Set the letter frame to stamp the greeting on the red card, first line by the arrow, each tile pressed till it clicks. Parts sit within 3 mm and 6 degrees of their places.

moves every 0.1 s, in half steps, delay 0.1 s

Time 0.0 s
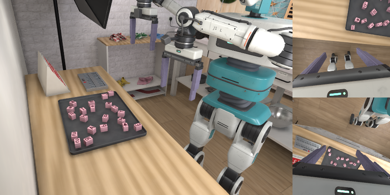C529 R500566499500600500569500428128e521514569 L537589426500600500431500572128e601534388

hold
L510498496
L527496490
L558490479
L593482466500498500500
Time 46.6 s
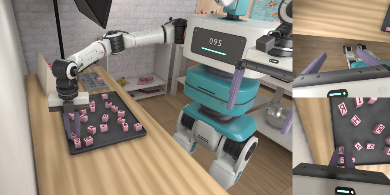C529 R442631404500600500597500526019e470558474 L579575365500600500431500572128e640533330

hold
R500496500
R500480500
R500462500
R501454507500498500500
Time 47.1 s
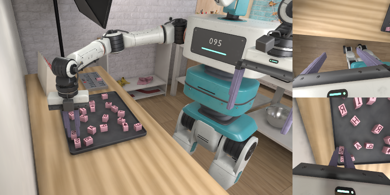C529 R442628404500600500597500526019e470557474 L579575365500600500431500572128e640533330

R500454520500492500500
R500464542500482500500
R501474566501470499500
R501486595500456497500e487486598
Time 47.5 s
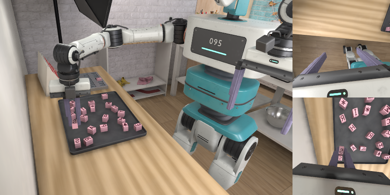C529 R442620411499600500593501535019e468553480 L579575365500600500431500572128e640533329

R502494616500448497500
R504498632501442499500
R505500639501438499500
R504502640501438499500
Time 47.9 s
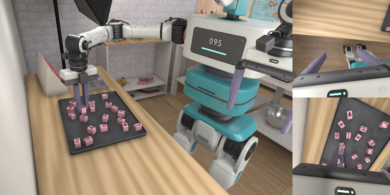C529 R443618437499600500572501570019e467551505 L579575365500600500431500572128e640533330

R504502640501438499500
R504502640501436499500
R504500640501436499500
R502500639501438499500
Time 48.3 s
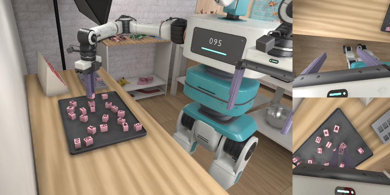C529 R444618463500600499537501593019e476549532 L579575365500600500431500572128e640533330

R502500639501438499500
R502502639501438499500
R502502636500438500500
R502506622500444500500e569486555
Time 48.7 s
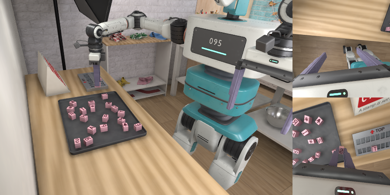C529 R445619498500600500486500599019e492544552 L579575365500600500431500572128e640533330

R502510602501454501500e556492540
R501514572503466500500
R501516550501476499500
R500516528500486500500
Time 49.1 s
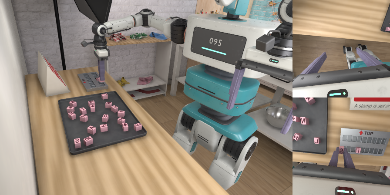C529 R446621517500600500456500590019e505542562 L579575365500600500431500572128e640533329

R499512513
R499508504
R501504501
hold
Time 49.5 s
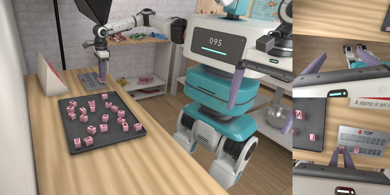C529 R446623520500600500452500588019e507541563 L579575365500600500431500572128e640533329

R500500500
hold
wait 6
R500510500500498500500
R500520500
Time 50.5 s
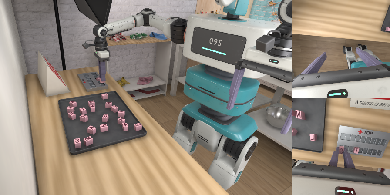C529 R446623520500600500452500588019e507541563 L579575365500600500431500572128e640533330

R500522500
R500518500
R500516500
R500516500
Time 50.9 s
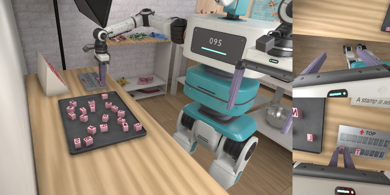C529 R446628520500600500451500587019e506541562 L579575365500600500431500572128e640533330

R500524500
R500530500
R500526500
R500522500
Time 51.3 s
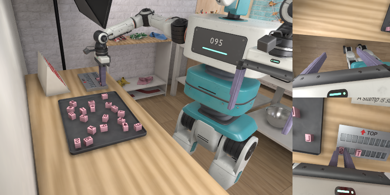C529 R446630520500600500451500587019e505541562 L580575364500600500431500572128e640533329

R500510500
R500500500
R500496500
hold
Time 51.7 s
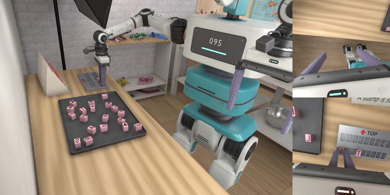C529 R446630520500600500451500587019e505541562 L579575365500600500431500572128e640533329

hold
hold
R500496500500500500511
hold
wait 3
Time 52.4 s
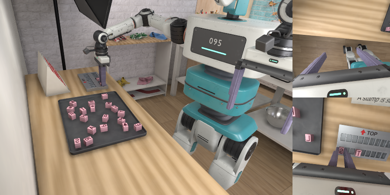C529 R446630520500600500451500587030e505541562 L579575365500600500431500572128e640533329

hold
R500490500
R501472499
R504460493500502500500
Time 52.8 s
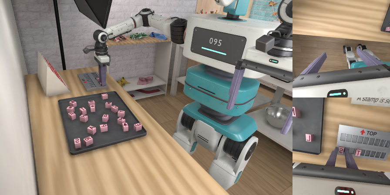C529 R446630520500600500451500587030e505541562 L579575365500600500431500572128e640533330

R507462484501506499500
R514470466501512499504e496508499
R524480445500520500500
R534488421500528500500
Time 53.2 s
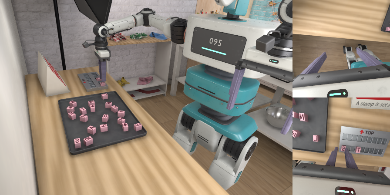C529 R447622518500600500454500589030e506541562 L579575365500600500431500572128e640533329

R544494400500536500500
R550498388500540500500
R551500387499540499500
R550500386499540499500
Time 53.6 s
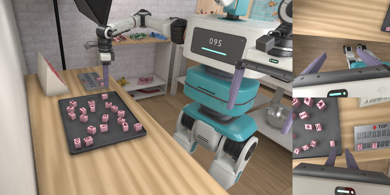C529 R457619496499600501480499598034e498543557 L579575365500600500431500572128e640533329

R550502386499542499500
R550500386499542499500
R551500387499542499500e432518412
R551502387500542500500
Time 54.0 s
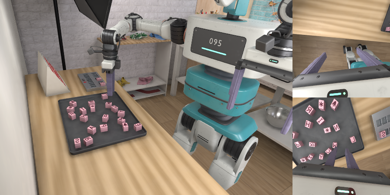C529 R467619470500600500510500599034e484547544 L579575365500600500431500572128e640533329

R550502386500542500500
R547506394499538499500
R541508408497534500500
R531514429499528501500
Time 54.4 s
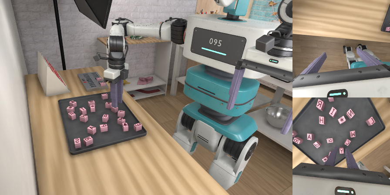C529 R477620449500600501536499593034e471551520 L579575365500600500431500572128e640533329

R521520451500518500500
R514522469499510499500
R507516484497506500500
R501510493
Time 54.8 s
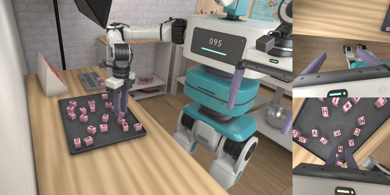C529 R483624434500600501553499585034e468555507 L579575365500600500431500572128e640533329

R501506499
R500504500
hold
hold
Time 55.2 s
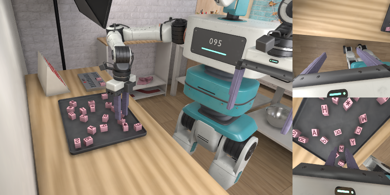C529 R484625433500600500554500584034e468556507 L579575365500600500431500572128e640533329

R500512500e500498500
R500524500e500502500
R500526500
R500522500
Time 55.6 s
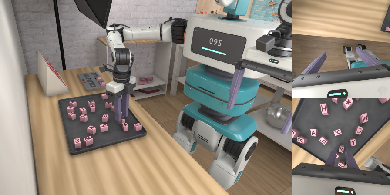C529 R483628433500600500554500584034e468556507 L579575365500600500431500572128e640533329

R500512500
R500506500500500500466
hold
hold
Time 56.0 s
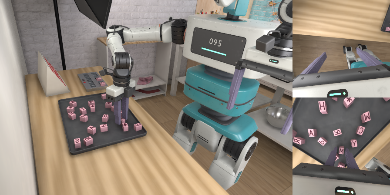C529 R483631433500600500554500584034e468557507 L579575365500600500431500572128e640533330

hold
hold
hold
R500498500
R500482500
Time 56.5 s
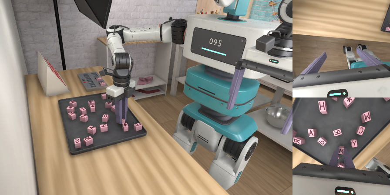C529 R483631433500600500554500584019e468557507 L579575365500600500431500572128e640533329

R499462501
R496452507500498500500
R490454516501494499500
R479464535501490499500
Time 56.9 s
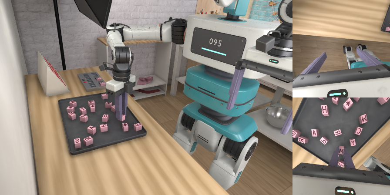C529 R483626433500600500554501584019e468555508 L579575365500600500431500572128e640533329

R467476558500484500500
R452486582500478500500
R440494599500474500500
R432498610500470500500
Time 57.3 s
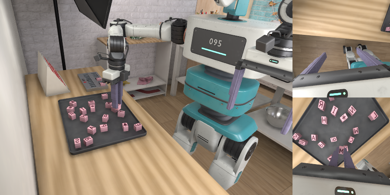C529 R476618446500600500543500590019e471551521 L579575365500600500431500572128e640533329

R429500616501468501500
R427500617503468500500
R427500617503466500500
R427500617500466500500
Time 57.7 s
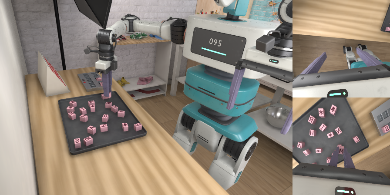C529 R461618471500600500521500598019e483547543 L579575365500600500431500572128e640533330

R429500616499466501500
R430500617501468501500
R427500617501468501500
R427500617501466501500
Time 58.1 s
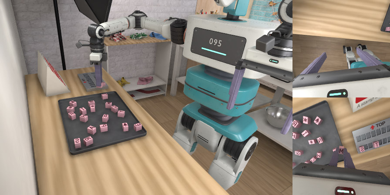C529 R446618497501600499496501600019e494544554 L579575365500600500431500572128e640533330

R429500619501466501500e513502513
R427500617501466501500
R429502613501468501500
R437508602503470503500
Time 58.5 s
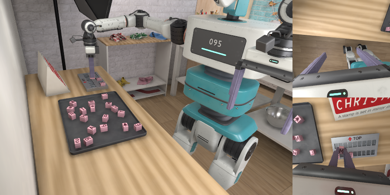C529 R430618523501600499472501596019e497544556 L579575365500600500431500572128e640534330

R447512583503474503500
R462514561501482501500
R473518541501488501500
R484516521501492501500
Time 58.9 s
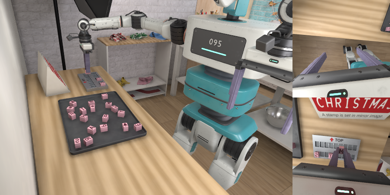C529 R419620542501600499455501589019e493545553 L579575365500600500431500572128e640534330

R491512508
R496508501
hold
hold
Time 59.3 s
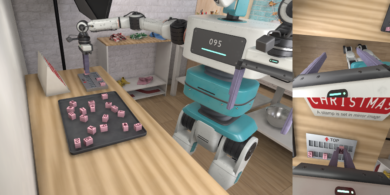C529 R417623545500600500452500588019e491546551 L579575365500600500431500572128e640534330

hold
R500510500
R501520501
R501522501
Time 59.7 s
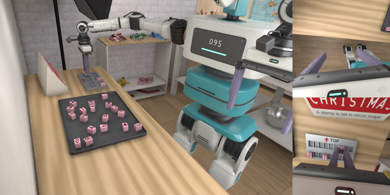C529 R417625545500600500452500588019e491546551 L579575365500600500431500572128e640534330

R500518500
R499516499
R500518500
R500524500
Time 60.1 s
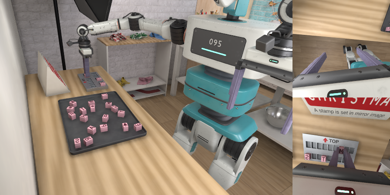C529 R417629545500600500452500588019e490546551 L579575365500600500431500572128e640534330

R500528500
R500524500
hold
R500512500
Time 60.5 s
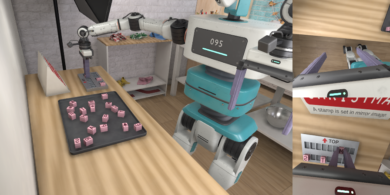C529 R417630545499600500452500588019e490546550 L580575364500600500431500572128e640534330

R500500500
R500496500
hold
hold
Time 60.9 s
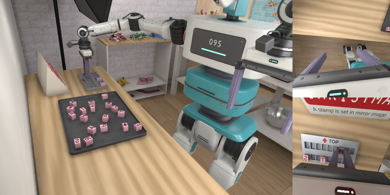C529 R417630545500600500452500588019e490546551 L579575365500600500431500572128e640534330

R500496500500500500511
hold
hold
hold
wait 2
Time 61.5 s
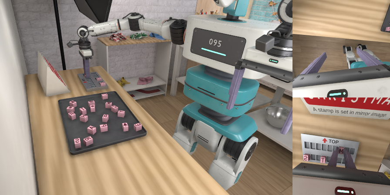C529 R417630545500600500452500588023e490546551 L579575365500600500431500572128e640534330

R500498500
R500482500
R501464499
R503460489500496500500
